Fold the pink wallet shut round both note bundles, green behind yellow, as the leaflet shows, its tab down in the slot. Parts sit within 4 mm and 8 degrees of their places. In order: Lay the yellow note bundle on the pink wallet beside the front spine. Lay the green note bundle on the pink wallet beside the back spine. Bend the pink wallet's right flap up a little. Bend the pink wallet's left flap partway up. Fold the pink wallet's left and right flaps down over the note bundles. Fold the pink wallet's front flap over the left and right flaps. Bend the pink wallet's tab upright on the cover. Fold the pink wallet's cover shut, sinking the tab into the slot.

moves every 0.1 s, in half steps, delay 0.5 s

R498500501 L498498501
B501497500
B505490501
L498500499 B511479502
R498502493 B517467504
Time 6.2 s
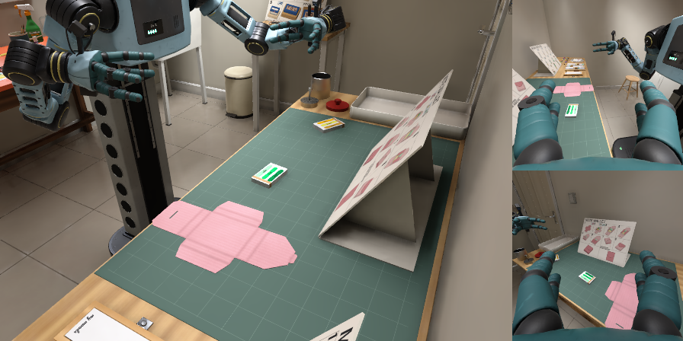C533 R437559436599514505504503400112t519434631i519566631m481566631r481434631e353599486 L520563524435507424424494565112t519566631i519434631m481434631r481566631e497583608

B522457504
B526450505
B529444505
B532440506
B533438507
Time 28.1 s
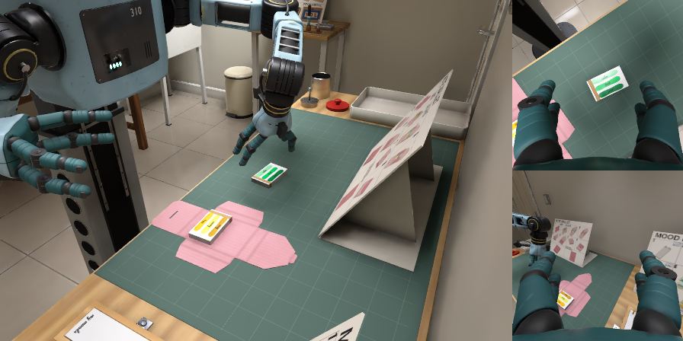C533 R440559361599514509509503400112t519434631i519566631m481566631r481434631e353599407 L500610451481593532586500551112t519566631i519434631m481434631r481566631e510545509

L484542512
L492524508
L496510505498498499500
hold
L499500502
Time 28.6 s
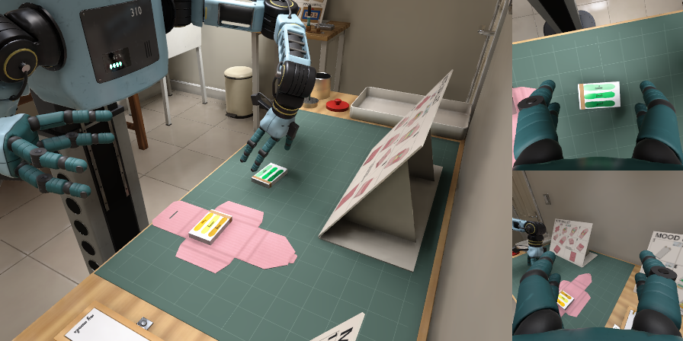C533 R440559362599514509509503400112t519434631i519566631m481566631r481434631e353598407 L500617458472593523564500577112t519566631i519434631m481434631r481566631e510549519

hold
hold
hold
L501516502500498500500t500495500i500505500m500506500r500494500
L505530505
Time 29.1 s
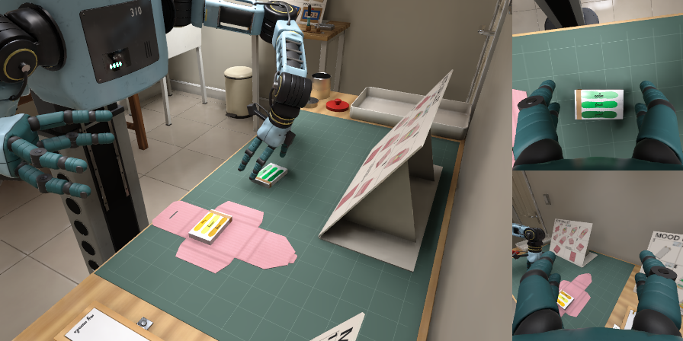C533 R440559362599514509509503400112t519434631i519566631m481566631r481434631e353598407 L499623459471593521560500580112t519566631i519434631m481434631r481566631e509552521

L505538505t500495500i500505500
L503532505t500499501i500502501m500502501r500498501
L499520502t500495501i500508502m500508502r500492502
Lt500498500i500503501m500504501r500496501
Lt500495500i500508501m500508501r500491501
Lt500493501i500511501m500512501r500488501
Lt500502500i500497499m500496499r500504499
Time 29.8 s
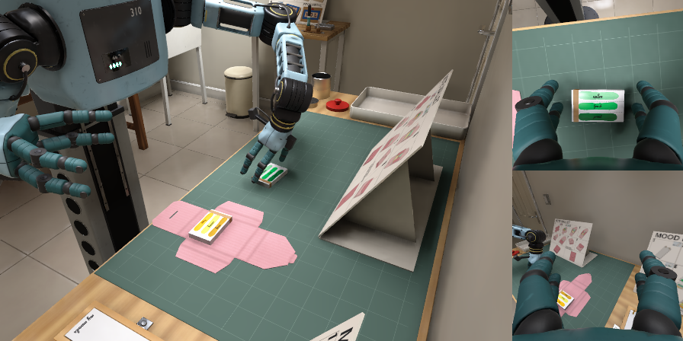C533 R440559362599514509509503400112t519434631i519566631m481566631r481434631e353598407 L499627460471593521559500581106t519561631i519439631m481439631r481560631e509553521

Lt500504499i500494498
Lt500492498i500505498m500495498r500505498
L499500502t500491499i500508499m500497499r500503499
L499502502t500489499i500510499
Lt500499500i500502500m500505500r500495500
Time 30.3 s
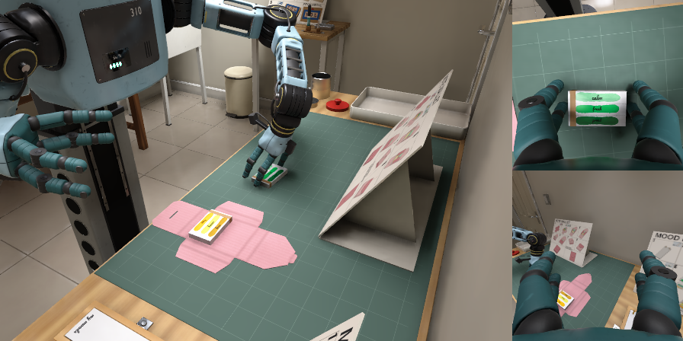C533 R440559362599514509509503400112t519434631i519566631m481566631r481434631e353598407 L499630460471593521559500581092t519555632i519447633m481448633r481551633e509554521

Lt500496500i500507500m500513501r500487501
Li500503500m500510500r500490500
L498494501t500498500i500501500m500499500r500499500
L498486501t500496500i500505500m500504501r500496501
L499470498t500493500i500510500m500510501r500490501
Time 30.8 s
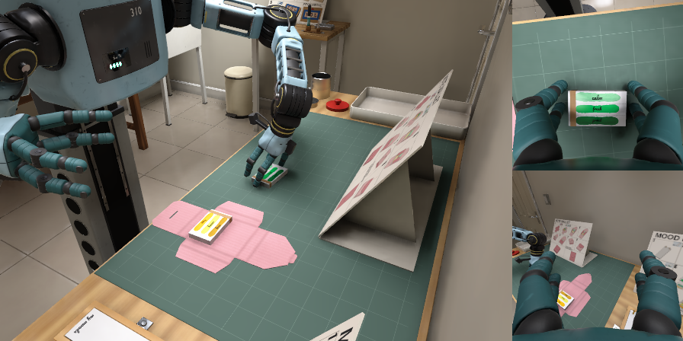C533 R440559362599514509509503400112t519434631i519566631m481566631r481434631e353598407 L499630460471593521559500581080t519548631i519452631m481442631r481557631e509555521

L498454493500506500500t500492500i500513500m500514501r500487501
L495440480500516500500t500492499i500512499m500515500r500486500
L491436460500532500500
L485442444500546500500t500497500
L480454430500560500500
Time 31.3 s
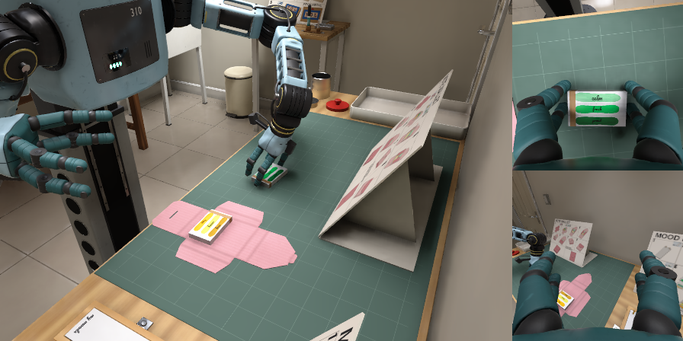C533 R440559362599514509509503400112t519434631i519566631m481566631r481434631e353598407 L499629460471593521559500581072t519544631i519456631m481448632r481551631e509554521

L479472428501568498500
L481484428501572498500
L482494432500572500500
L483496435500572500500
L481498436498572499500
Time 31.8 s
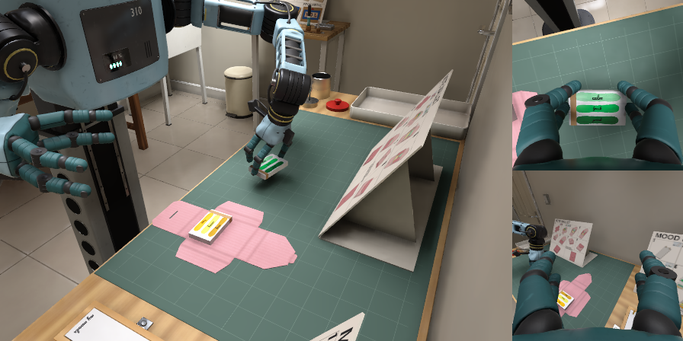C533 R440559362599514509509503400112t519434631i519566631m481566631r481434631e353598407 L498618454474593525570501571047t519534630i519470631m481450631r481550631e510550515

L481498436498572499500
L480498438498572499500
L482498437498572499500
L482498437498572499500
L482498437498572499500
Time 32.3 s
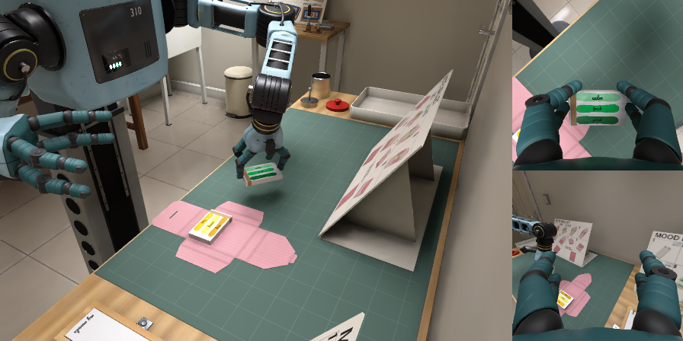C533 R440559361599514509509503400112t519434631i519566631m481566631r481434631e353598407 L495615440489593535596500528047t519534631i519471630m481450631r481550631e506548495

L483498441499572498500
L483498443498574499500
L486498448498574499500
L487498457498572499500
L489498464498572499500
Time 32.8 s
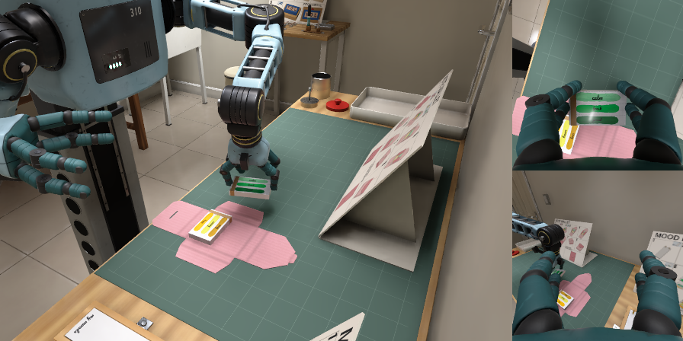C533 R440559361599514509509503400112t519434631i519566631m481566631r481434631e353598407 L492615426508593535597501477046t519534631i519471630m481450631r481550631e499547481

L490498470498572499500
L491498473500572500500
L491500474500572500500
L491498474500572500500
L491498474498572499500
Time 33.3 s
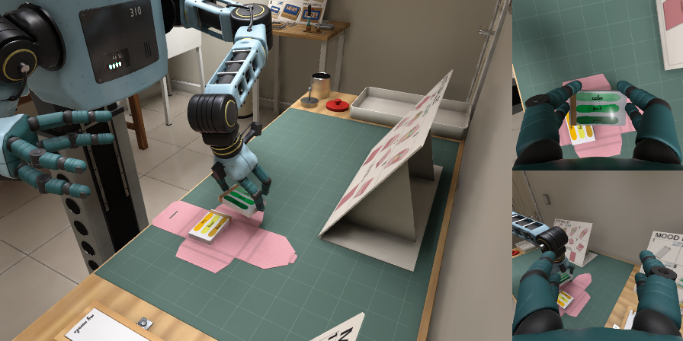C533 R440559361599514509509503400112t519434631i519566631m481566631r481434631e353598407 L489615414525593526572501431046t519534631i519471630m481450631r481550631e492545472

L492498475498572499500
L492498475498572499500
L494502476500570500500
L494508477500568500500
L495520482499558502500
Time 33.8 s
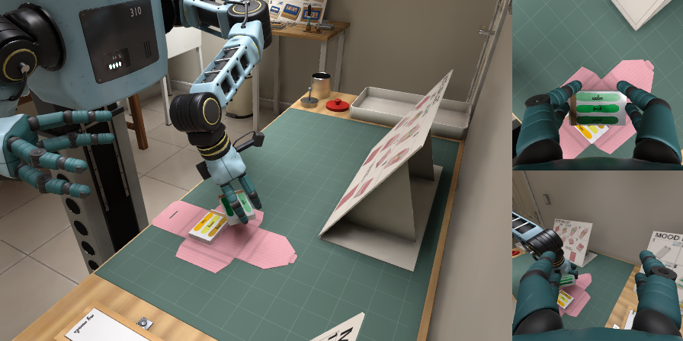C533 R440559361599514509509503400112t519434631i519566631m481566631r481434631e353598407 L487615407534593511528501404046t519534631i519471630m481450631r481550631e492543471

L497534489499546502500
L497540495499534502500
L498538499498522499500
L499526502498512499500
L499514504
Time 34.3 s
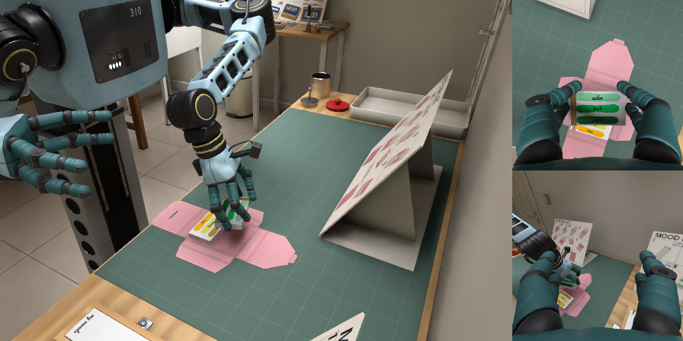C533 R440559361599514509509503400112t519434631i519566631m481566631r481434631e353598407 L486615401535593492477501403046t519534631i519471630m481450631r481550631e493541473

hold
hold
hold
hold
hold
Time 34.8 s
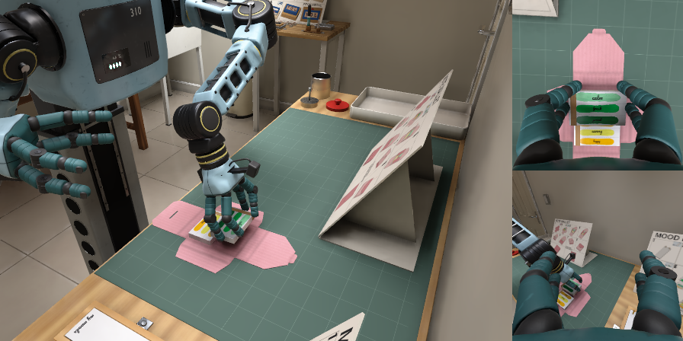C533 R440559361599514509509503400112t519434631i519566631m481566631r481434631e353598407 L486622399532593484454500411046t519534631i519471630m481450631r481550631e494544474

hold
L502516501
L502530501
L502536501
L499526502
L499512502
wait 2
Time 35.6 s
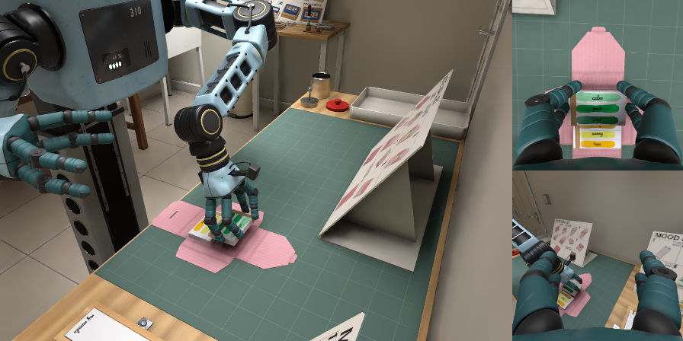C533 R440559361599514509509503400112t519434631i519566631m481566631r481434631e353598407 L486624398532593483453500411046t519534631i519471630m481450631r481550631e494544474

hold
Lt500503500i500497501m500511501r500488501
L499496502t500512501i500486502m500503501r500497501
L499494502t500522501i500474501m500493500r500507500
L499490502t500523500i500472500m500490500r500510500
L499484502m500490499r500510499
L499476502m500494499r500506499
